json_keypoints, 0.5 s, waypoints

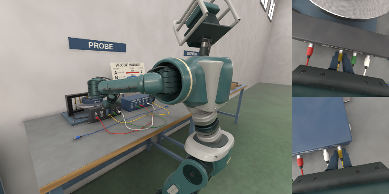R 616 -276 48, 43 0 -90, 1 -100 0, 14. L 613 187 51, 42 0 -91, 0 -100 0, 14. Base. Camera -268 647 436, 70 -67 -26, -69 -73 1
{"right": {"points": [564.0, -276.3, 156.0, 615.3, -259.1, 47.6, 615.7, -292.8, 47.7]}, "left": {"points": [562.5, 186.5, 159.9, 612.8, 169.7, 50.9, 612.7, 203.4, 50.9]}, "base": [0.0, 0.0, 0.000]}

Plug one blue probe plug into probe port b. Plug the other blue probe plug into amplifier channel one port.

{"right": {"points": [561.6, -277.0, 158.7, 612.2, -253.2, 50.1, 612.7, -298.9, 50.0]}, "left": {"points": [558.3, 185.8, 163.1, 608.5, 163.0, 54.1, 608.3, 208.7, 54.1]}}
